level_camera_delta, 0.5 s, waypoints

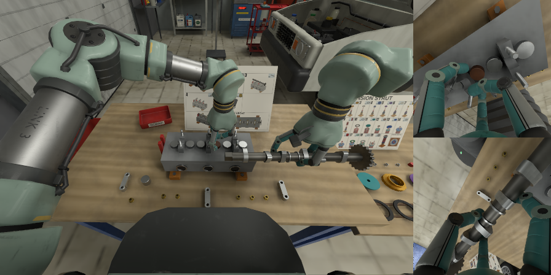R 254 361 236, 0 99 -14, -4 14 99, 54, tips 0 -4 145, 57 29 146, -30 22 147. L 48 433 373, 0 100 0, 100 0 -2, 43, tips 0 -17 119, 31 -18 146, -31 -18 146. Base. Head 0 48. Camera 1416, 0 75 67, 100 0 0

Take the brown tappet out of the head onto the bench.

R500494500501500500485t500526481i494482499m507476494 L500516499500500500501t500500500i501501500m500500500 B500500500 E500499
